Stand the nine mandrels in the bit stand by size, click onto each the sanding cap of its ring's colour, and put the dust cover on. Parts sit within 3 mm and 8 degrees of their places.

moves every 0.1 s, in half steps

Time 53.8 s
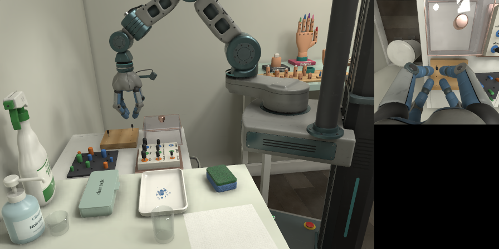C524 R449601505500600500436500424025t500478657i522500658m500522657r477500658e509494502

R500548500
R500550500t500505500i494500500m500495500r506500500
R502542499
R502526499t500505500i494500500m500495500r506500500
R500510500t500505500i494500500m500495500r506500500
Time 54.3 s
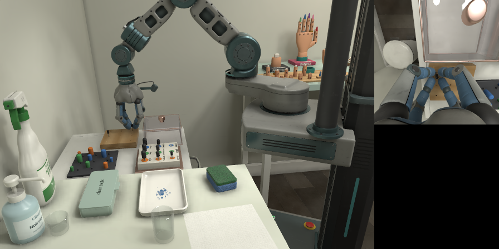C524 R449611505500600500435500424015t500483658i516500658m500517657r483500658e504498502

Rt500505500i494500500m500495500r506500500
R500500500t500505500i494500500m500495500r506500500
R500498500t500505500i494500500m500495500r506500500
R500482500t500505500i498500499m500495500r501500499
R502462499t500506500m500499500r501500499
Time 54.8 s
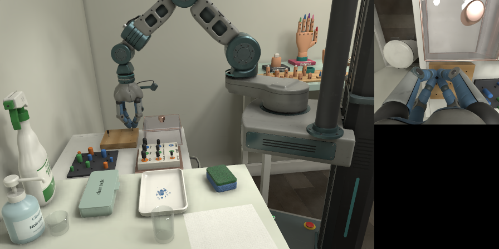C524 R449608505500600500435500424005t500489659i512500659m500513659r487500659e504498502

R507434491t500504498i492500496m500494497r508500496
R516416479t500507495i485500493m500487493r515500493e551464494
R536428454t500511492i479500489m500480488r521500489
R556456432i479500488m500479487r521500488
R567480415
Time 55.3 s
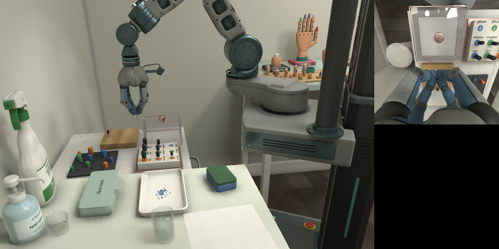C524 R458592494499600500435499424002t500491657i510500658m500512658r490500658e517489499

R570494412m500480488r520500488
R570500412
R569500410
R570500412500498500500
R568502413
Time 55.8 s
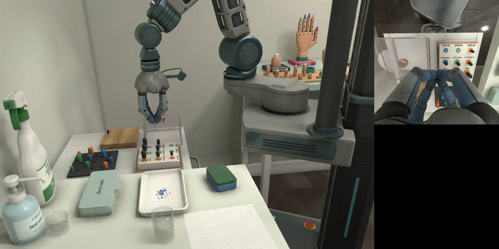C524 R477592470499600500436499423002t500491657i510500658m500512658r490500658e530483491

R567508415
R562516421
R546524445
R523528470i480501488r520501488
R507520489i480501488r520501488
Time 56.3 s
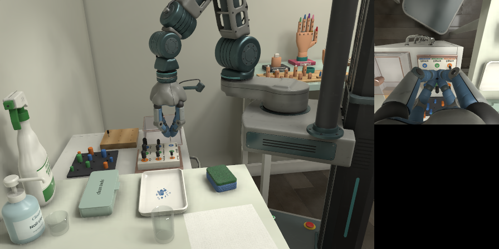C524 R489598455499600500436500423002t500491657i510500658m500512658r490500658e532482485

R503508497499498498500i480501488r520501488
Ri480501488r520501488
Ri480502488r520502488
Ri480502488r520502488
R501510502i480502488r520502488
R500522500i480502488m500480487r520502488
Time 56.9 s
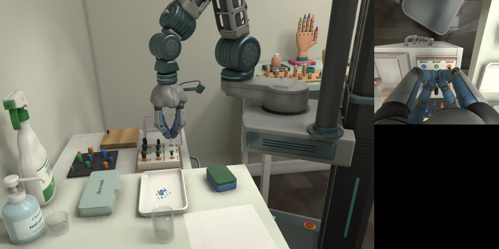C524 R489599455500600500437500423002t500491657i510500658m500512658r490500658e531482484

R500532500i480502488r520502488
R500534500i480502488r520502488
R500528500t500509495i480502489r520502489
R500516500i480502489r520502489
R500508500i480502489r520502489
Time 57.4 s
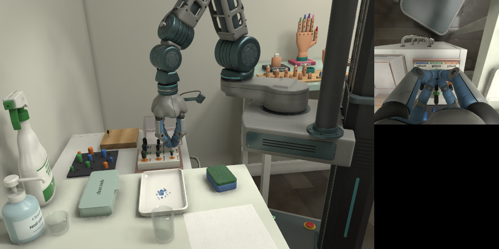C524 R489606455500600500437500423002t500491657i510500658m500512658r490500658e526484480

Ri480502488r520502488
Ri480502488r520502488
Ri480503488r520502488
Ri480503488r520503488
R500508500i480503488r520503488
R500516500i480503488m500479488r520503488
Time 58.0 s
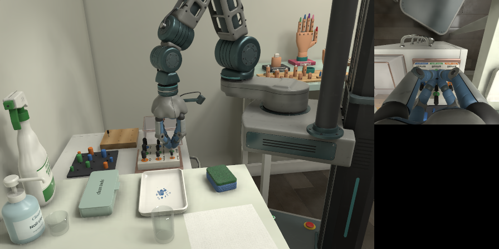C524 R489607455500600500437500423002t500491657i510500658m500512658r490500658e525484480

R500516500i480503488r520503488
R500510500t500507496i485502491m500484491r515502491
Rt500502499i495501497m500494497r505501497
R500496500t500499500i501500500m500501500r499500500
R500482500t500497500i503500500m500503500r497500500
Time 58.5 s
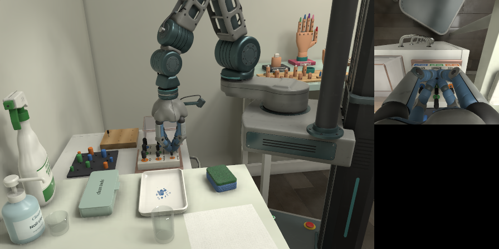C524 R489609455500600500437500423004t500490657i511500658m500513658r488500658e524485479

R497464503t500495500i505500500m500505500r495500500
R478446515t500488500i513500499m500512499r488500499
R452440531t500490500i511500499m500509499r490500499
R428458546i507500499m500504499r494500499
R412480556i502500500
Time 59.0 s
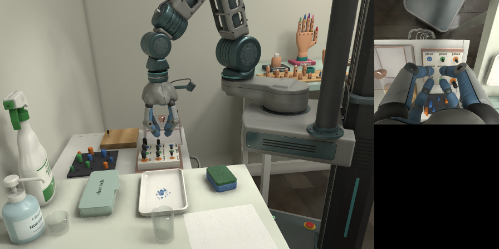C524 R480597461500600500437500423026t500478657i523500658m500523657r478500657e527483485

R405496561500502500500m500499500
R405500561i499500500
R405500561
R405500561
R405500561
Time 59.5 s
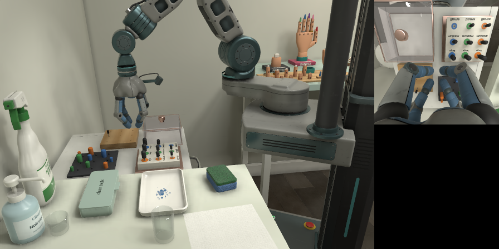C524 R454596477501600499436500423026t500478657i522500658m500522657r478500657e512490489

R407500560501502502500
R406502558
R411506554
R434510541
R458512526
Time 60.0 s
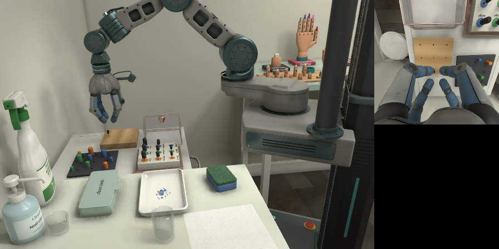C524 R432598492501600499435500424026t500478657i522500658m500522657r477500657e497501493

R480506510
hold
R500500500
hold
R500502500
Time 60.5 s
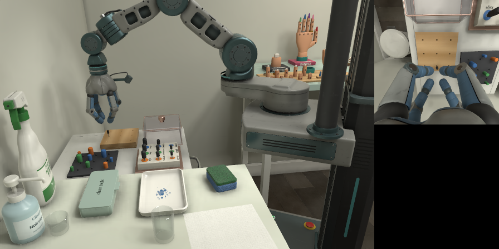C524 R429598493500600500435500424026t500478657i522500658m500522657r477500657e495503493

R500516500
R502532499500502500500
R500546500
R500550500t500504500i495500500m500496500r504500500
R500542500
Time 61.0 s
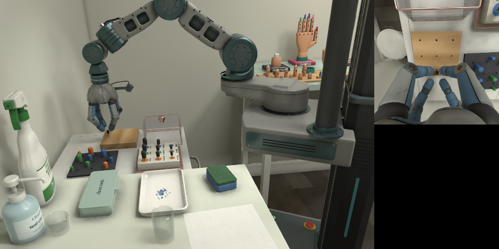C524 R429607493500600500435500424024t500478657i521500658m500522657r478500657e492507493

R500526500t500504500i495500500m500496500r504500500
R500510500t500504500i495500500m500495500r504500500
Rt500504500i495500500r504500500
Rt500504500i495500500m500495500r504500500
R500498500t500504500i494500500m500495500r504500500
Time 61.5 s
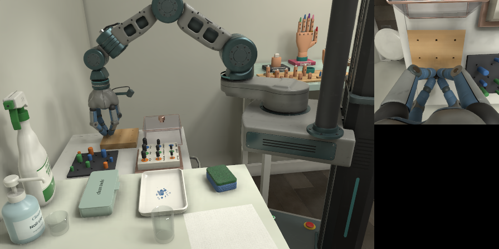C524 R429611493500600500435500424011t500485657i514500658m500515657r484500657e491508493

R500482500t500504500i494500500m500495500r504500500
R502462499t500504500i494500500m500495500r505500500e515488505
R511432496t500505500i498500499m500495500r501500500
R526414488t500502499i494500497m500496498r504500498
R554428473t500506496i487500493m500489494r511500494
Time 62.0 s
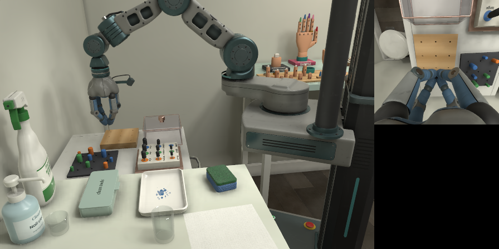C524 R432598492499600500435499424004t500489658i510500659m500512659r486500658e497502494

R583456460t500510493i481500489m500483489r518500490
R598480455t500511493i480500488m500482488r519500489
R603494451499498498500i481500488
R603500451
R604500453t500510495i482500489m500483490
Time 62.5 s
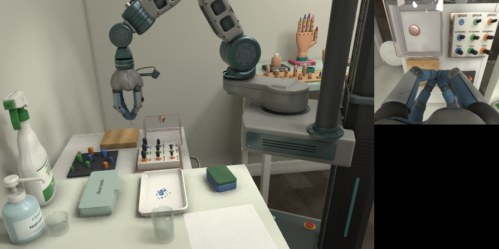C524 R456592480499600500435499424001t500490656i508500658m500510657r488500657e517488491

R604500453
R603502451501498497500
R601510452
R593518457499498498500
R565526469
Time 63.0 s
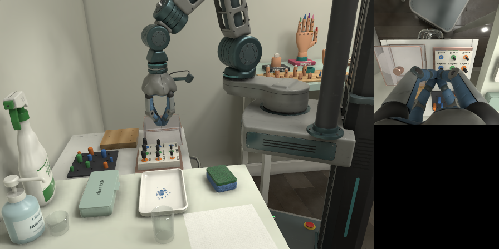C524 R483594468499600501436500423002t500490657i508500658m500510657r488500657e534481490

R536528482
R514518493
R504506499
hold
hold
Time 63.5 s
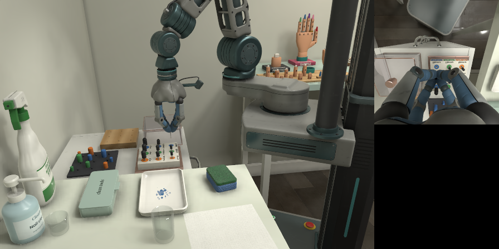C524 R488598466500600500436500423002t500490657i508500658m500510657r488500657e534481489

R499510498
R499522498
R499532498
R500536500
R500528500
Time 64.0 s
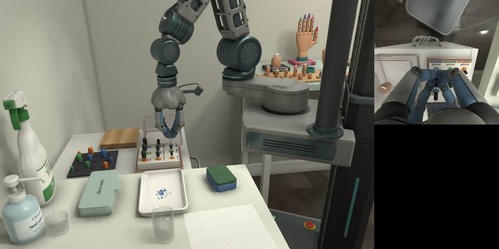C524 R488604466500600500436500423002t500490657i508500658m500510657r488500657e529483487

R500516500
R500506500
hold
hold
R500510500
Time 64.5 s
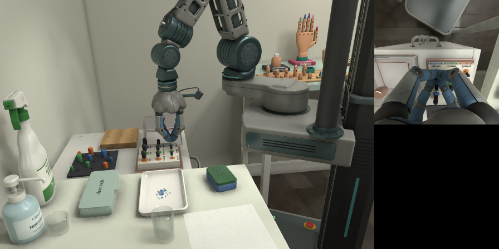C524 R488606465500600500436500423002t500490657i508500658m500510657r488500657e527484486

R500518500m499483490r519500488
R500516500m499483490
R501510502t500507496i486500492m499487493r514500492
R500504500t500502499i495500498m500496498r505500498
R500496500t500499500i501500500m500501500r499500500
